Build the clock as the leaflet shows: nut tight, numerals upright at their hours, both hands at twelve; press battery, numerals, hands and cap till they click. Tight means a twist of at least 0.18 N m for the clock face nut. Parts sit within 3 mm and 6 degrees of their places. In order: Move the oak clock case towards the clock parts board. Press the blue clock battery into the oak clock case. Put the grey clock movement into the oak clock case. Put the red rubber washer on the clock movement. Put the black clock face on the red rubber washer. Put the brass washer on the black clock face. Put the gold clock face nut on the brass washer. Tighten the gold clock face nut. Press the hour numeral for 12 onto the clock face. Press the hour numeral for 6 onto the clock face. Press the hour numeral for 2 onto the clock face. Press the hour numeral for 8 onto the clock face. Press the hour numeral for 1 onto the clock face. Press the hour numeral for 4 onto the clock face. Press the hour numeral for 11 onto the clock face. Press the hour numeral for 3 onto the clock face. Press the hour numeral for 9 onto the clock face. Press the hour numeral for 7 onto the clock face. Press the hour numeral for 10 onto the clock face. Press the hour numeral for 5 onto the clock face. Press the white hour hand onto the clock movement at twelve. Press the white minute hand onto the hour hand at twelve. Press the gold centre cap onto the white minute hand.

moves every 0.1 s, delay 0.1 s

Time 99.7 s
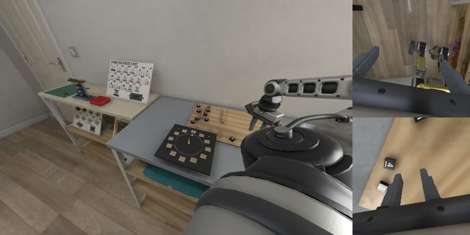C535 R596594355500600500461500592032e604515288 L393531226500600500565500576110e398505161 E451534

R553506512
R543507510
R529509507
R516511505
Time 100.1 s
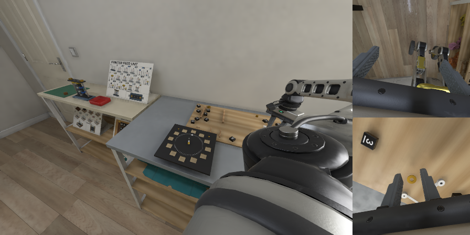C535 R619597360500600500460500592032e604521293 L393531226500600500565500576110e398505161 E451534

R506507503
hold
R500500500
hold
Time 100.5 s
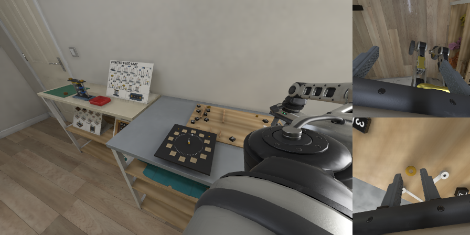C535 R624599361500600500460500592032e604524295 L393531226500600500565500576110e398505161 E451534

R500501500
R500506500
R500511500
R500513500
R501511500
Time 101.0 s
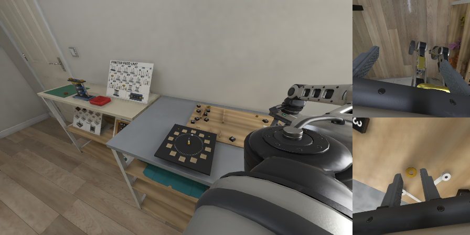C535 R624602361500600500460500592032e604525296 L393531226500600500565500576110e398505161 E451534

R500506500
R500502500
R500500500500499500500
R500500500500499500468
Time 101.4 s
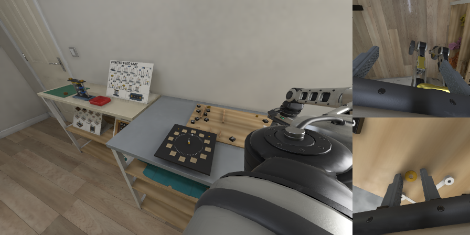C535 R624605361500600500460500592033e604526296 L393531226500600500565500576110e398505161 E451534

hold
hold
hold
hold
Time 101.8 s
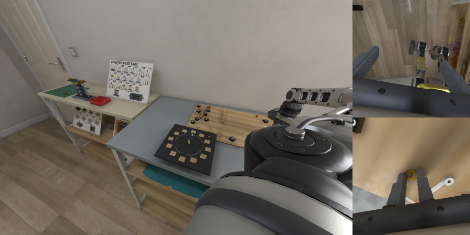C535 R624605361500600500459500591020e604526296 L393531226500600500565500576110e398505161 E451534

hold
R498491499
R493482498
R477480495
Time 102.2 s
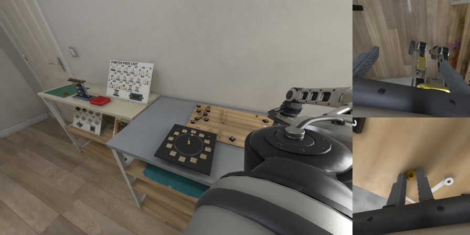C535 R624605361500600500459500591020e604525296 L393531226500600500565500576110e398505161 E451534

R458482493e503486483
R445485490e502486484
R437488488
R434491487
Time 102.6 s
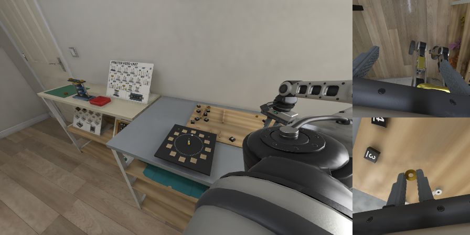C535 R608596358501600500459500591020e605519289 L393531226500600500565500576110e398505161 E451534

R434492488499501501500
R434492488
R433491488
R433491488e495502518
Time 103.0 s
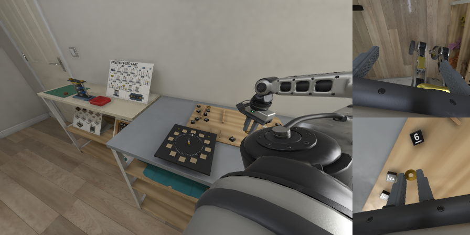C535 R579592352501600500460500592020e603513289 L393531226500600500565500576110e398505161 E451534

R434492488
R433492488
R434492487
R435492488
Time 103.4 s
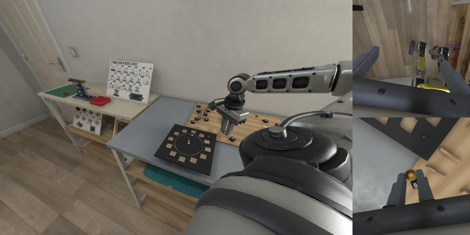C535 R553588348501600500460501592020e600514299 L393531226500600500565500576110e398505161 E451534

R437493488
R445495490
R456499492
R469504494
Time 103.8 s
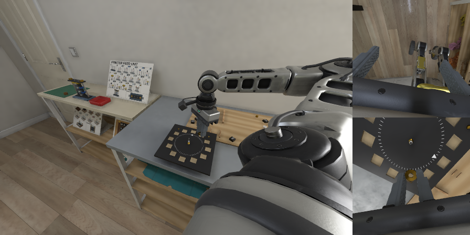C535 R523585342501600500460501592020e590524318 L393531226500600500565500576110e398505161 E451534

R482508497
R492506499
hold
hold
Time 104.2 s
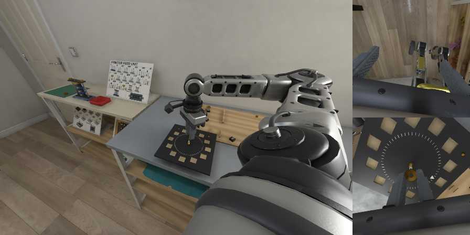C535 R513587340500600500460501592020e584530326 L393531226500600500565500576110e398505161 E451534

R500500499
R500501499
R500506500
R500512500
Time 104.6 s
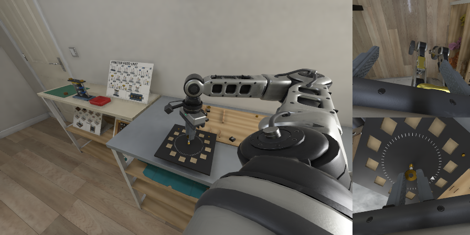C535 R513587340500600500460501592020e584530326 L393531226500600500565500576110e398505161 E451534

R499515500
R499516500
R500513500
R500508500
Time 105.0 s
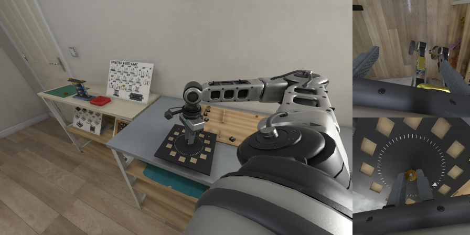C535 R513594340500600499460501592020e583531326 L393531226500600500565500576110e398505161 E451534

hold
hold
R500500500
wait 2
R500502500
R500504500
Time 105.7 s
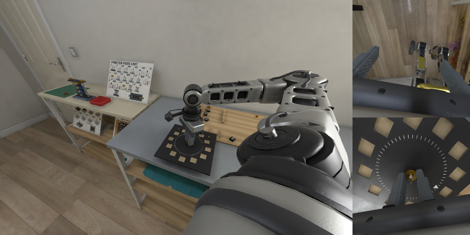C535 R513595340500600500460501592020e583531327 L393531226500600500565500576110e398505161 E451534

R500505500
R500504500
R500503500
R500501500
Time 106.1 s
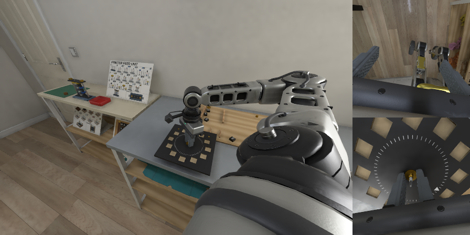C535 R513597340500600500460500592020e583531327 L393531226500600500565500576110e398505161 E451534

hold
hold
R500501500500500500514
R500501500500500500508
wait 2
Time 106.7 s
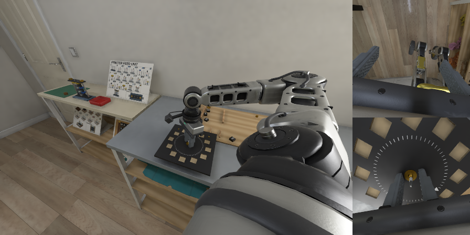C535 R513597340500600500460500592028e583531327 L393531226500600500565500576110e398505161 E451534

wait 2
R500491500
R500481500
R501472502500498499500
R503469507501492499507
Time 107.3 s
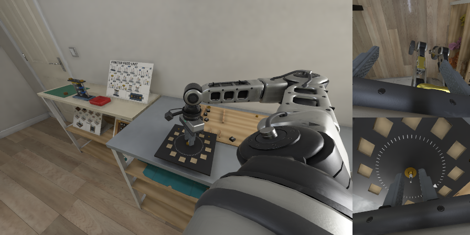C535 R513593340500600500460500592028e583531326 L393531226500600500565500576110e398505161 E451534

R509477519503478497500
R515490531504463495500
R518499539504455493500
R519503541504452492500
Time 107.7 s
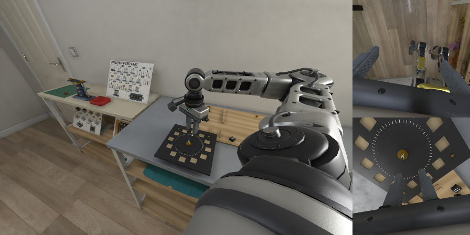C535 R517583348504600504433499574028e584530326 L393531226500600500565500576110e398505161 E451534

R519505541503451490500
R520506542502451489500
R519506542501451488500
R519506541501451486500
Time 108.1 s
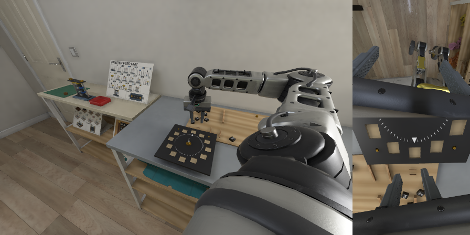C535 R525585366511598514401510510035e584530326 L393531226500600500565500576110e398505161 E451534

R519506541500452485500
R519506542499452484500
R519506542498453483500
R519506542497453482500
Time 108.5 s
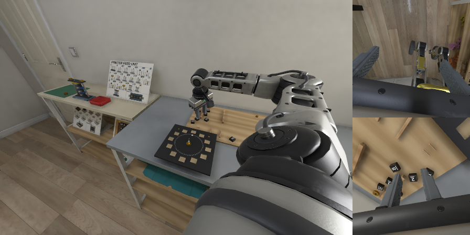C535 R534588384518595524424529443035e581532328 L393531226500600500565500576110e398505161 E451534

R519506542496454480500
R519505541496454479500
R518506541495455478500
R518506542494456477500e487510509
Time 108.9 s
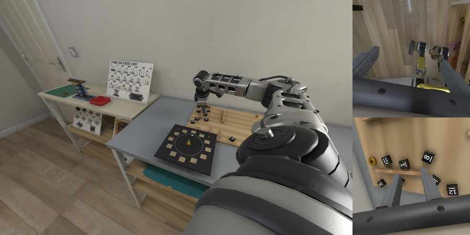C535 R542590402525591533489537408035e577537331 L393531226500600500565500576110e398505161 E451534

R518506542493458477500
R517505540493460477500
R516508534494466479500
R514509530495473483500
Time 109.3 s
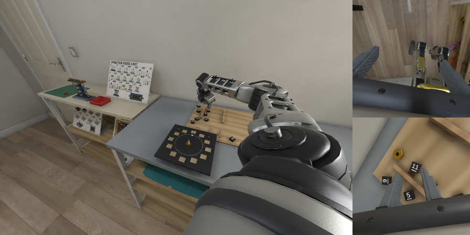C535 R551593420532585542556519419035e570542335 L393531226500600500565500576110e398505161 E451534

R510510524496481488500
R507510517498488492500
R503506509500494496500
hold
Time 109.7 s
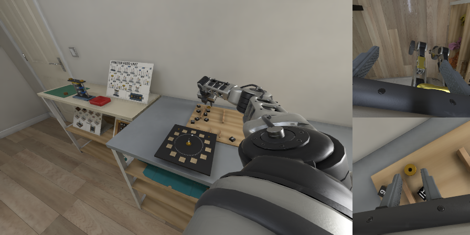C535 R555597430534582546579502438035e563546338 L393531226500600500565500576110e398505161 E451534

R500500500
hold
R500501501
R502506504
